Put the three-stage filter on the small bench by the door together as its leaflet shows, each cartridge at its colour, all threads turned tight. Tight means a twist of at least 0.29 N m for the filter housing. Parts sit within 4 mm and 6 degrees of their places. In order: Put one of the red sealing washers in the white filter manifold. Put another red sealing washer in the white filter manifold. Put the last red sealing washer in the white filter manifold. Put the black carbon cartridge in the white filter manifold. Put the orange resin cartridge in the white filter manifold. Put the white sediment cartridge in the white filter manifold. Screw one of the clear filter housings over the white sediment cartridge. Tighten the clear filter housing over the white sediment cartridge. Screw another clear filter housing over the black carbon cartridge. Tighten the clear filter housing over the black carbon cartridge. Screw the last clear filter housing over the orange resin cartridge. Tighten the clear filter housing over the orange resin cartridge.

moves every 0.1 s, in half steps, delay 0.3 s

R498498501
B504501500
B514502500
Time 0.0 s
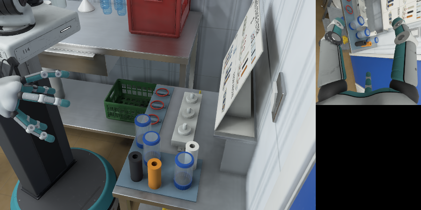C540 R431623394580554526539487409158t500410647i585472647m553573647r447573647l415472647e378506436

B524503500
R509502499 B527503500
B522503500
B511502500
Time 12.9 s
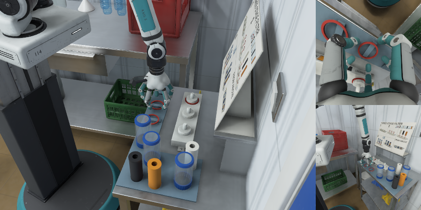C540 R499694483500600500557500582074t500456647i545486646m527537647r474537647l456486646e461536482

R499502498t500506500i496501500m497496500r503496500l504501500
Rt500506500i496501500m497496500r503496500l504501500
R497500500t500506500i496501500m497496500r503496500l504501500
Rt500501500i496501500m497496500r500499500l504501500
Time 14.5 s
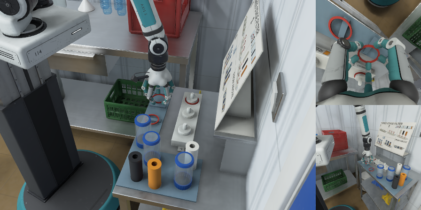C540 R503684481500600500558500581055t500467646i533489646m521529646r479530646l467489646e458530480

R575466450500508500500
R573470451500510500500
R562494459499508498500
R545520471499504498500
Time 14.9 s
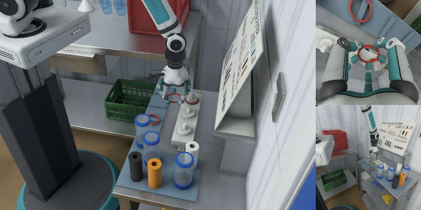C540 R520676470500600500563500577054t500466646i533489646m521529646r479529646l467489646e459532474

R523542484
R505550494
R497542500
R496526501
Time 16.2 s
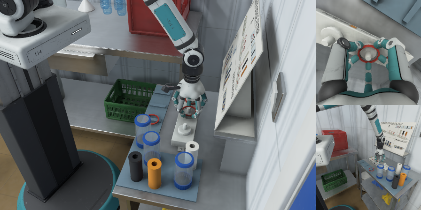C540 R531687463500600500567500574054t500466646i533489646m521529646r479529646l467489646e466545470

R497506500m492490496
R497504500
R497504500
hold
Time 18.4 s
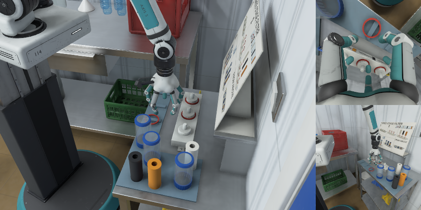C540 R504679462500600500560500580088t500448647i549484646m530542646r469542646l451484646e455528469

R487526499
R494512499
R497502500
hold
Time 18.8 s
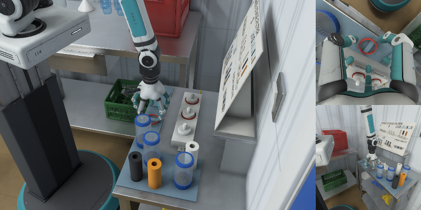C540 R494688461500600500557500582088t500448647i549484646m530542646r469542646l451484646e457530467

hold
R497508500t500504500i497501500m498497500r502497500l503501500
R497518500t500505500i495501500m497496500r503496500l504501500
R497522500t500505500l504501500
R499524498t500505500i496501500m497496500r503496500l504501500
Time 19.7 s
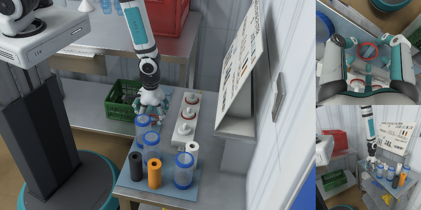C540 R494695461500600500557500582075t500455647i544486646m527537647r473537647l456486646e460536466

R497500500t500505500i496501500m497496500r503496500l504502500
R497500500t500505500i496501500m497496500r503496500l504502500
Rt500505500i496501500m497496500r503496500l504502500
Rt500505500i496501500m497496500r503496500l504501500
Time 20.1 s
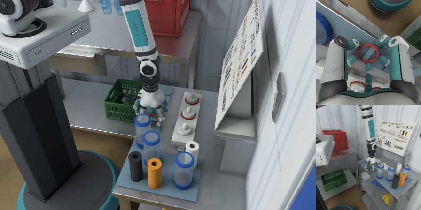C540 R494696461500600500557500582063t500462647i539487646m523532647r476533647l460487646e461537466

Rt500501500i496501500m497496500r499500500l504501500
Ri499500500m500499500l504501500
Rt500504498i497501499m498496498r503496498l503501499
R497488500t500509497i493502498m495493497r506491497l507502498
R499472498t500512496i488504496m491489495r509488496l511503496
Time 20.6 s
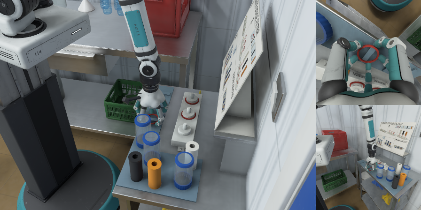C540 R493696461500600500557500582057t500464647i535489647m521529647r477531647l464489647e461537466

R500448497l511503496
R505428494i491503497
R525422480501502502500t500510496
R548430464501506502500
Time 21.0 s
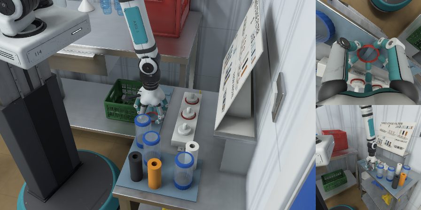C540 R494690461500600500557500582054t500466647i532490646m521528646r479529646l465489646e458532467

R569452452500506500500
R579472445500506500500
R582482443500508500500
R580488444500508500500
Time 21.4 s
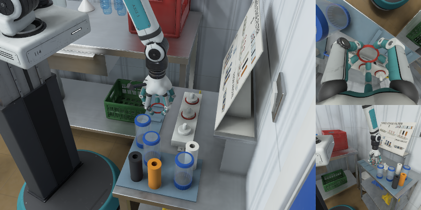C540 R504676454500600500559500580054t500466646i532490646m521528646r479529647l465489646e453525464

R567506453
R552526463499504498500
R528544478
R507552493
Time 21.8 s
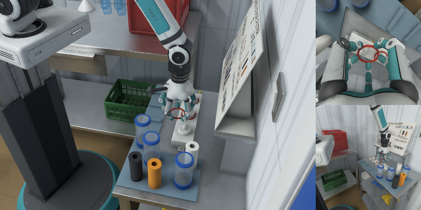C540 R521674442499600501563500578054t500466646i532490646m521528646r479529647l465489646e458534459

R497544500
R496530501
R496514501
Rt500510497i492502497m491490495r507489495
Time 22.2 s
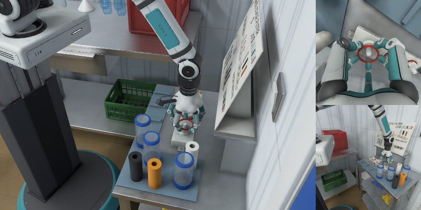C540 R525685439500600500564500577054t500466646i532490646m521528646r479529647l465489646e463543457

hold
hold
R498500501
R498502501
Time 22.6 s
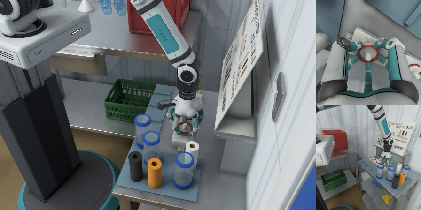C540 R525687440500600500564500577054t500466647i532490646m520528646r479529646l465489646e463545457

R496504501
R496506501
R497508500
R499506498
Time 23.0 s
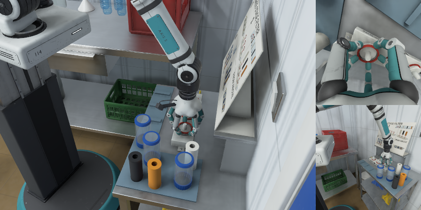C540 R525687440500600500564500577054t500466647i532489646m520528646r479529646l465489646e463545457

R497506500
R497506500
R497504500
hold
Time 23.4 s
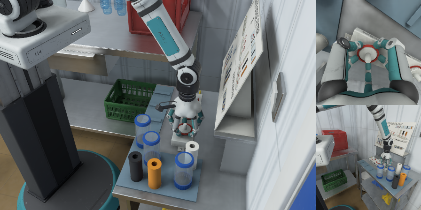C540 R525690440500600500564500577054t500465647i532489646m520528646r479529646l465489646e464547457

hold
R497500500t500505498i496501498m496495498r503495498l506501498
R497498500t500499500i499500500m500499500r500499500l501500500
Ri501500500m500501500r500501500l499500500
R497494500500500497500i501500500m500501500r500501500
R496480501497500485500t500499500i501500500m500501500r500501500l499500500
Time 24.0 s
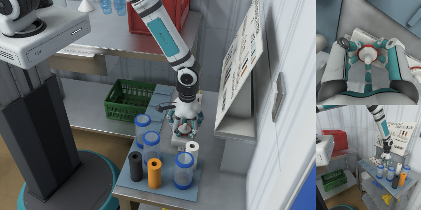C540 R525690440500600500564500577055t500465647i533489646m521528646r478529646l465489646e464547457

R494460499493500473500t500499500i501500500m501501500r499501500
R490434497492500471500t500496500i503499500m502503500r498503500l497499500
R487414492494500477500
R477406477495500486500r499501500
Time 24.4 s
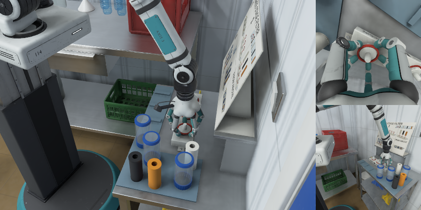C540 R525686440510599497564495577058t500463647i534489646m521530647r478531646l463489646e461540457

R462410460497500495500i502499500
R448428444496502498500l501500500
R437448432494502499500l501500500
R430466425494500499500
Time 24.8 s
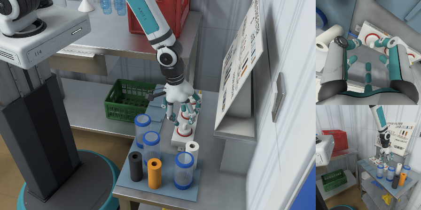C540 R522669436522597493563491577064t500460647i537488646m523532647r476533646l461488646e453527458

R428478421496500501500
R426486420495502503500
R426486420493502505500
R426488420496502505500
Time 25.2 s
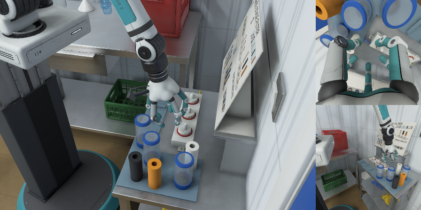C540 R506658419523597489564493577064t500460647i538487646m523532647r476533646l462488646e438515452

R428490421499502508500
R436508430503502515500
R450524440511500519500
R472536464516500523500
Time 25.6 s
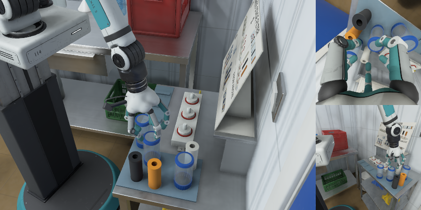C540 R490656401519597487565498576064t500459647i538487646m523532647r476533646l462488646e430512445

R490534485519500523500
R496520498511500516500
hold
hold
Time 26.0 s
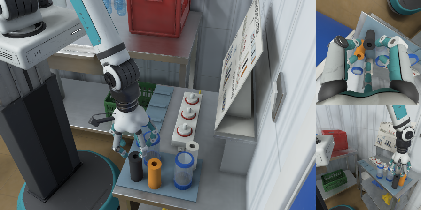C540 R483663393503600498565499576064t500459647i538487646m523532647r476532646l462488646e434520436

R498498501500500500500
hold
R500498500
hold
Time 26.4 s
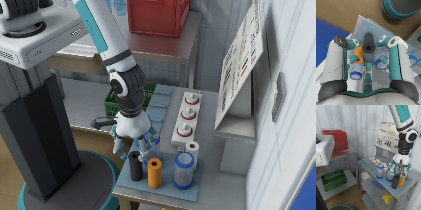C540 R483664393500600500565500576064t500459647i538487646m523532647r476532646l462488646e434521435

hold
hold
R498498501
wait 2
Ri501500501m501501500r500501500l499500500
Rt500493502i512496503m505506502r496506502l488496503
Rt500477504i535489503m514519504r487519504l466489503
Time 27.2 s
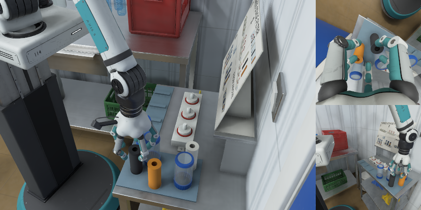C540 R483664393500600500565500576064t500459647i538487646m523532647r476533646l462488646e435521435

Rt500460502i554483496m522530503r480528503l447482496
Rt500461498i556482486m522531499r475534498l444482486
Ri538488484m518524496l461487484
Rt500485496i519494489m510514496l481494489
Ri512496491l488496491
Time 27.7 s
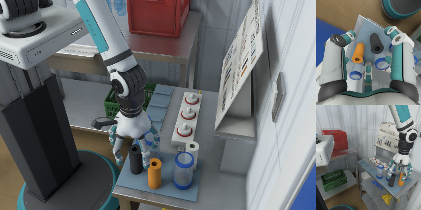C540 R483664393500600500565500576119t500430651i578475649m539554651r462553651l423475649e435521435

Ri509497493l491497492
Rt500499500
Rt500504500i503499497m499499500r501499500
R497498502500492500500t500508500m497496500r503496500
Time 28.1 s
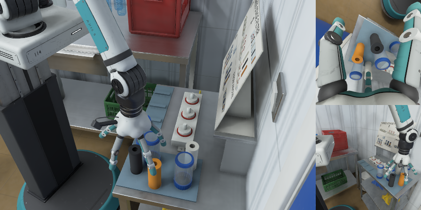C540 R483664393500600500565500576158t500409646i609465632m553572647r448572647l390464632e435521435

R496494505500482500500t500510500m495493500r505493500
R497490510500464500500t500511500m494492500r506492500
R498488511500448500500t500510500m494492500r506492500
R498486514500432500500t500507500i503499497m494492500r506492500
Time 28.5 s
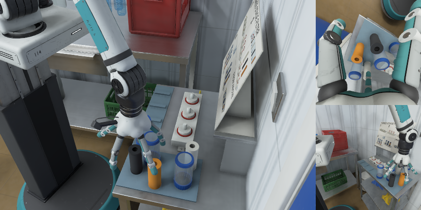C540 R483663393500600500561500579156t500414647i611464631m551570647r450569647l391465633e435521435

R495484518500420500500t500505500m494492500r506491500
R495486518502414499500t500505500m494492500r506491500
R494492516502416499500t500506500m494492500r506491500
R495502513500426500500t500507500m494492500r506491500
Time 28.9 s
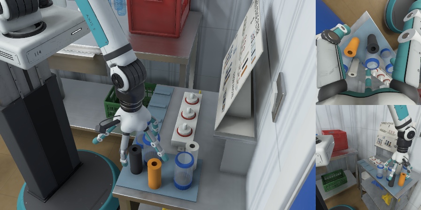C540 R483661396500600500522500598132t500426647i610464632m543560647r457559647l391465633e434519437

R496512512500442500500t500507500m494492500r507491500
R499518508500464500500t500508500m494491500r507491500
R498518504500484500500t500508500m494491500r507491500
Rt500508500m493491500r507491500
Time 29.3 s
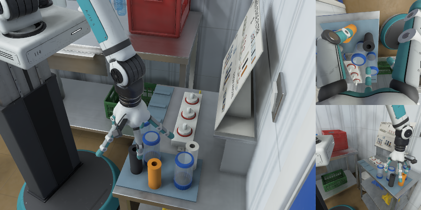C540 R482660399500600500463500593110t500433647i610464632m536550647r464549647l391465633e433518439

R497502500t500508500m493491500r507490500
R497498500499500498500t500508500m493490500r507491500
Rt500509499m496495499r504495499
Rt500510499m496495499r503496499
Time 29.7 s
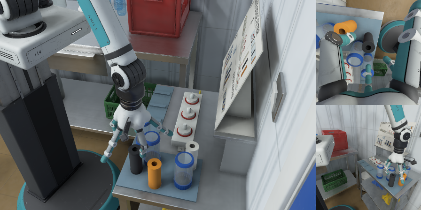C540 R482664400500600500452500588084t500444647i610464632m528539647r473537647l391465633e435519439

Rt500511500
Rt500501500m499498500
Rt500503499i501500499m497495499r503496499l497499498
Rt500501500i502499498m500499500r500500501l496499496
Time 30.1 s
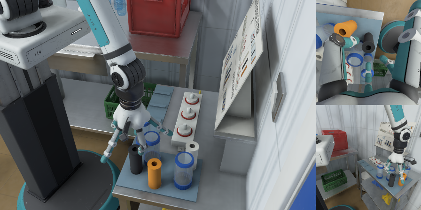C540 R482664400500600500452500588066t500456646i610464632m523532646r477531646l391465633e434519439

Rt500504500
R497500500t500503501i503499497m499499501r500500501
R498504501t500504501m497497501r503496500
R498510501t500504500m497496500
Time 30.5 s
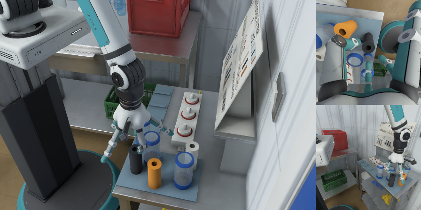C540 R482664400500600500452500588061t500458646i610464632m522530646r478530647l389464631e434519439

R497516500t500505500m497495500r503495500
R497518500t500506500m497495500r503495500
R498520501t500505500m497496500r503495500
R500520500t500505500m496495500r504495500
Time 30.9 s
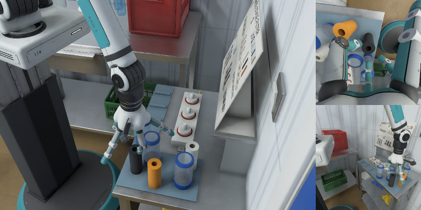C540 R482666400500600500452500588052t500463647i610464632m519527647r481526647l388464629e436521438

R497520500t500505500m496495500r504495500
R497520500t500505500m496495500r504495500
R497516500t500505500m496495500r504495500
R498514501t500503499m498497499r502498499
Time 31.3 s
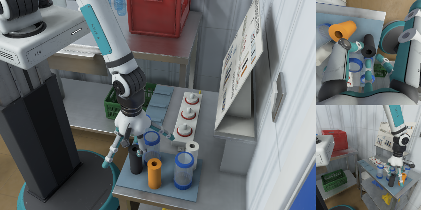C540 R482671400500600500452500588039t500470647i610464632m516521647r485521647l388464629e438524436

R498512501t500507497i501500499m497494497r503495497l503501503
R497508500t500511494i497501502m495491494r505493495l505501504
R497506500t500512494i494502505m495490494r505492495l506502505
Rt500511495i494502505l506502505
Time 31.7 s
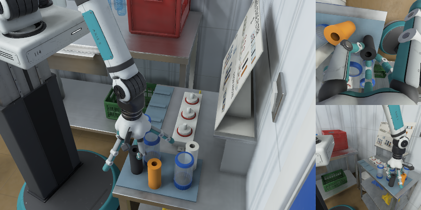C540 R482674400500600500452500588035t500471647i610464632m514521648r487519647l388464629e439526435

Ri496501503m496490496l506502505
Ri498501502r504493497l506502505
Rl506502504
Ri499500500m497489496l506502504
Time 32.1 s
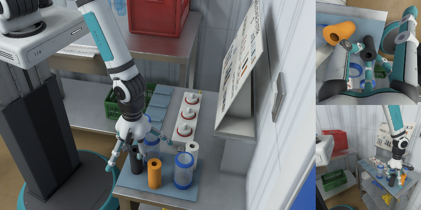C540 R482674400500600500452500588034t500472646i602467639m513520646r487518646l395466635e439526435

R496500501i499500500l506502504
R496490501i498500501l507502504
R497474500i495501503l507502504
R497446500
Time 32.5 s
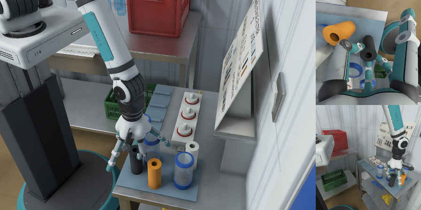C540 R482674400500600500452500588034t500472646i599468640m514520647r487519646l402468640e439526435

R496424501i496502502m496489495l505502502
R497406500
R497398500i498501501r502493497
R500396503i496501502
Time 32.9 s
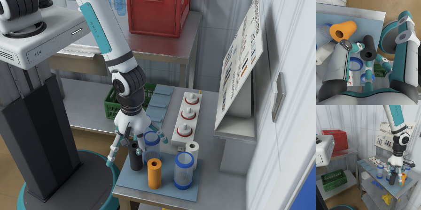C540 R482664400500600500452501588034t500471646i595469643m515520647r487518646l408470644e435519439

R507406510501496502500
R528438536501490502500
R548472562501484502500
R558496576500480500500
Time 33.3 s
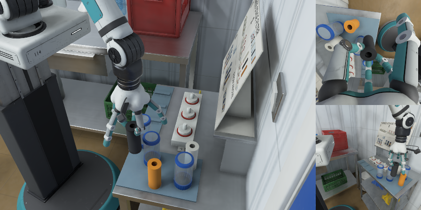C540 R483642401500600500451500587034t500471646i591470644m515520647r487518646l411471645e425509447

R559506581502480499500
R557508582502480499500
R558508579502478499500
R558508579502478499500
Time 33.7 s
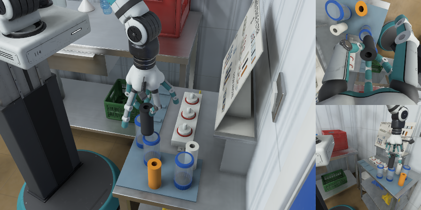C540 R494639415500600500441500581034t500471646i590471645m515520647r487518646l411471645e428508452

R558510579502480499500
R558508579500480500500
R558508579500480500500
R560508578500480497500i499501500m497488495r502493497
